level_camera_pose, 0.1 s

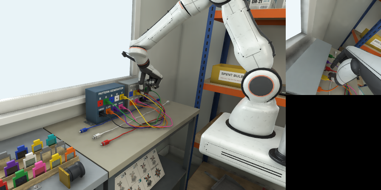R 32 312 1056, -11 99 11, 71 0 71, 7, tips 20 46 176, 25 87 178, 9 63 92, -14 60 81, -32 58 74. Base. Camera 427, 2 30 95, 100 -6 0
R508578514489599511571500571007t500500500i500500500m500500500r500500500l500500500 B500500500

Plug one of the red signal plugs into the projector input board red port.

Rt501500501i498500500m499500509r500498505l501499504
